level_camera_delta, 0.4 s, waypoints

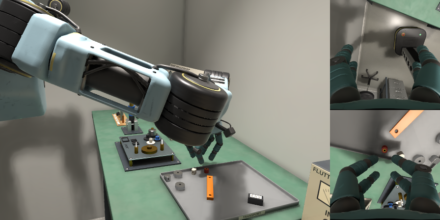R 117 321 692, -8 99 12, -82 0 -58, 23, tips 19 -19 131, 19 19 131, -19 19 131, -19 -19 131. L -405 100 1032, 0 100 0, 58 0 -81, 112, tips 19 66 131, 19 -66 131, -19 -66 131, -19 66 131. Base. Camera 373, 0 26 97, 100 -2 0

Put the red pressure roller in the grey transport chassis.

R503531498499505500501t500499500i500500500m500500500r500500500 L500500500500500500500 B500500500
